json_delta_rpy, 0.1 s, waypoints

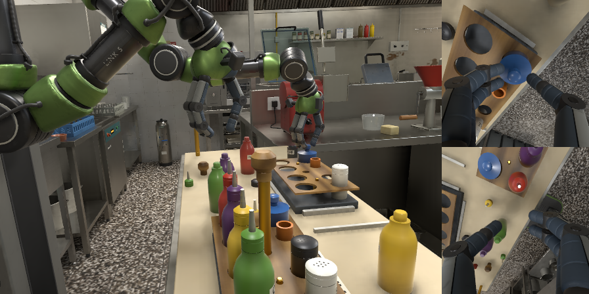R 418 -219 1142, 0 0 -100, -88 -48 0, 38, tips 0 -28 145, 12 27 147, -12 26 146. L 711 91 1024, -4 -2 -100, 89 44 -4, 31, tips 0 25 145, 12 -23 146, -12 -24 147. Base. Camera 367 -790 1238, 9 97 -23, 99 -11 -5

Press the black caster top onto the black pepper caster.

{"right": {"position": {"x": 0.1, "y": -0.3, "z": -0.1}, "grip": 0.29, "thumb": {"thumb_x": 0.0, "thumb_y": 0.1, "thumb_z": 0.0}, "index": {"index_x": 0.0, "index_y": -0.1, "index_z": 0.0}, "middle": {"middle_x": 0.0, "middle_y": 0.8, "middle_z": -0.2}}, "left": {"position": {"x": -6.5, "y": -1.7, "z": 31.1}, "grip": 0.36, "thumb": {"thumb_x": 0.0, "thumb_y": 7.5, "thumb_z": 0.0}, "index": {"index_x": 0.0, "index_y": -7.5, "index_z": 0.0}, "middle": {"middle_x": 0.0, "middle_y": -7.5, "middle_z": 0.0}}, "base": {"forward": 0.0, "left": 0.2, "turn_left": 0.0}}
